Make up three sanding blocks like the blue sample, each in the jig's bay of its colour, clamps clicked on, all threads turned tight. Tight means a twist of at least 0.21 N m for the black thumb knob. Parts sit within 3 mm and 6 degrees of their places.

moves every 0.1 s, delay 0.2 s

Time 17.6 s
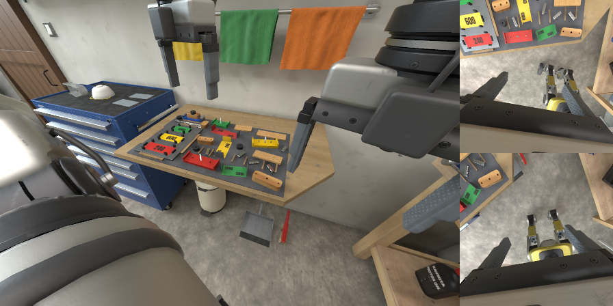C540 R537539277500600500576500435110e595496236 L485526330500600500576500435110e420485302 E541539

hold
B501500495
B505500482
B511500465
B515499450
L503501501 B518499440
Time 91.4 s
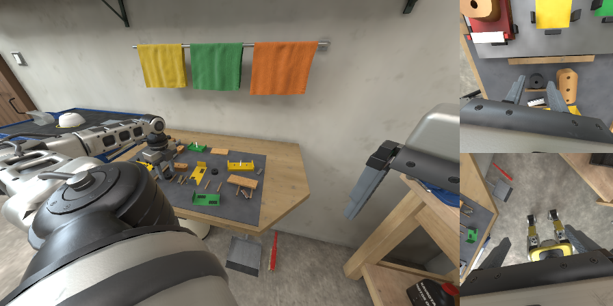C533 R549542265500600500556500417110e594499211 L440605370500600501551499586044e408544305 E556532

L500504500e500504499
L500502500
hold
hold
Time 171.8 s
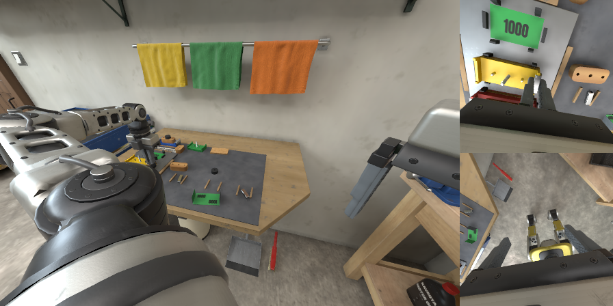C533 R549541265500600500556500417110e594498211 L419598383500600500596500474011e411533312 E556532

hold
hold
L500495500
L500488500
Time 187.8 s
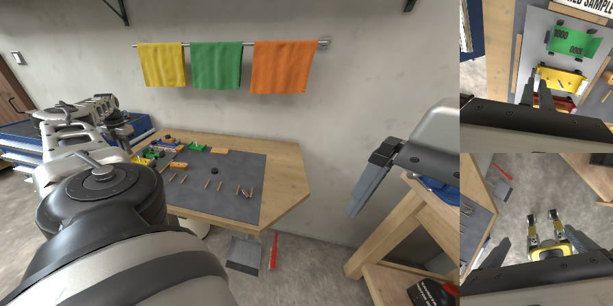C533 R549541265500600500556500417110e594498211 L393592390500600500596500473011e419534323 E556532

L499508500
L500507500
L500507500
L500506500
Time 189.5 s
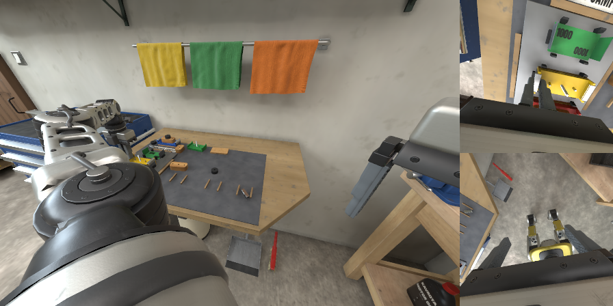C533 R549541265500600500556500417110e594498211 L392597390500600500596500473011e419536323 E556532

hold
hold
L500501500
L500502500
hold
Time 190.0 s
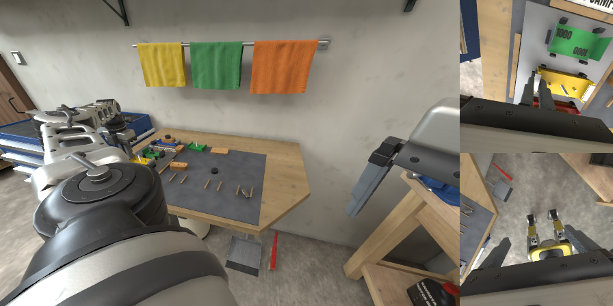C533 R549541265500600500556500417110e594498211 L393597390500600500596500473011e419536323 E556532

L500501500
hold
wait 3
L500500500500500500510
hold
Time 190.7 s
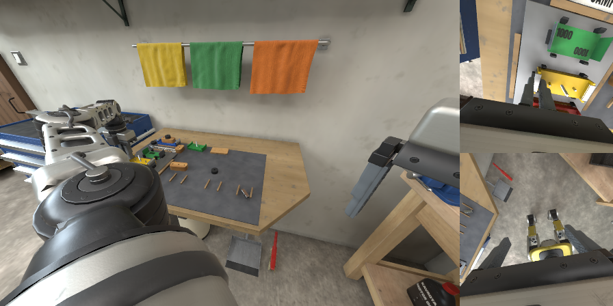C533 R549541265500600500556500417110e594498211 L392597390500600500596500473011e419536323 E556532

hold
hold
L500495500
L500485500
L505479499500504500500
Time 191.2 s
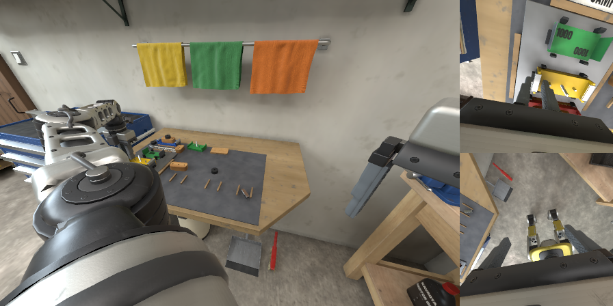C533 R549541265500600500556500417110e594498211 L393597390500600500596500473021e419535323 E556532

L514480498500510500500
L525485497500519501500
L538489496500528500500
L546493495500534500500
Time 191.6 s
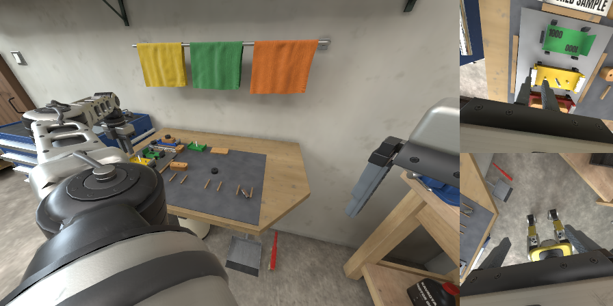C533 R549541265500600500556500417110e594498211 L397589390500600500593500463021e416532319 E556532

L549496495499537500500
L550499494499538499500
L550501494500537499500
L549504495500537499500
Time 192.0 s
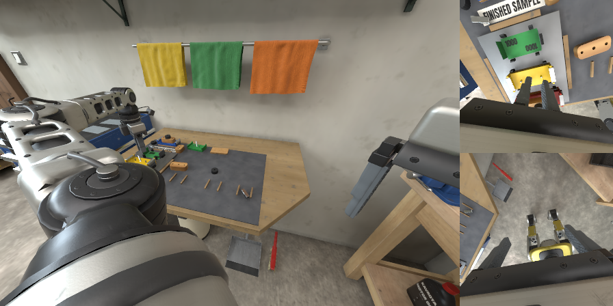C533 R549541265500600500556500417110e594498211 L414586388499600500568501426021e413530316 E556532

L549507495499537500500
L545511495499533500500
L538514496500528499500
L527515497500520499500
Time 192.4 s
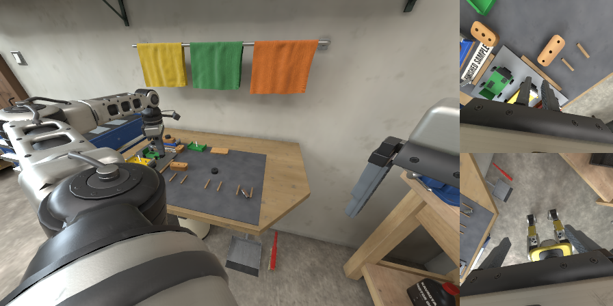C533 R549541265500600500556500417110e594498211 L438588385499600500511500401021e415531318 E556532

L516514498500512500500e503506505
L507511499500505500500
L502507500
L500504500
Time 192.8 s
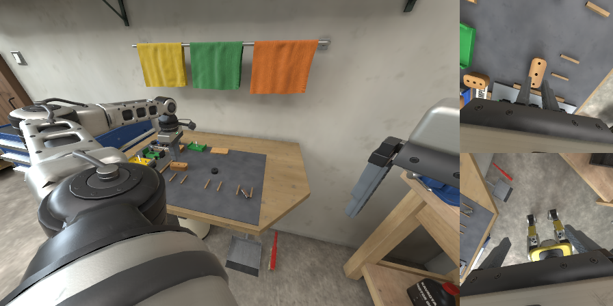C533 R549541265500600500556500417110e594498211 L448594384499600500486500401021e416532320 E556532

L500502500
hold
hold
hold
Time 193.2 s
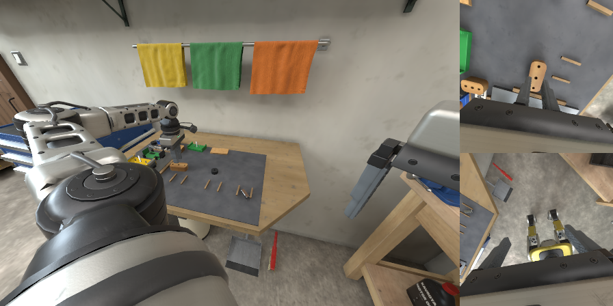C533 R549541265500600500556500417110e594499211 L448596384500600500484500401021e416533320 E556532

hold
L500500500500500500525
hold
hold
hold
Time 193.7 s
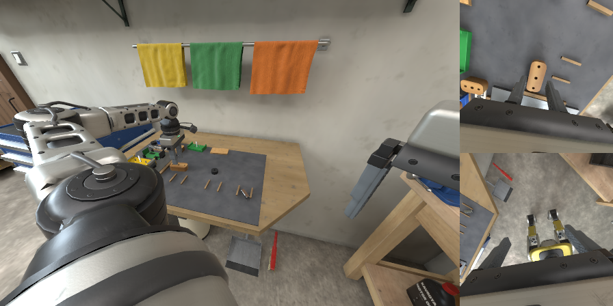C533 R549541265500600500556500417110e594499211 L448596384500600500485500401046e416533320 E556532

L500503500
L499508501
L499513501
L500515500
L500514500
